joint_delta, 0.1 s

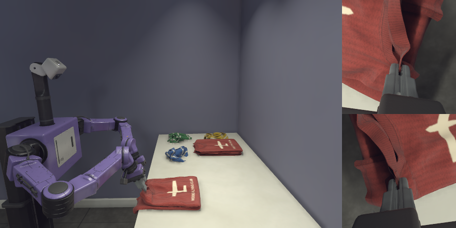R joints 72 40 101 113 -93 -92 12, 514 -66 881, 38 19 -91, 92 -8 37, 3. L joints 81 44 86 117 -97 -80 14, 494 75 851, 38 -19 -91, -93 -8 -37, 3. Torso joints 702. Base. Camera 689 -1053 1456, -3 98 -21, 100 2 -3

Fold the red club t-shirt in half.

R460528473593357509587498 L483520477565369497587499 T501
